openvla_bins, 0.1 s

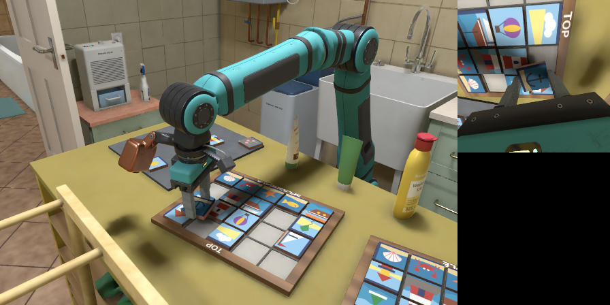R -66 110 765, 3 85 53, -42 49 -77, 54. Camera 507, 1 -88 -47

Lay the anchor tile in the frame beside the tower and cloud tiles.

129 130 126 129 131 130 107
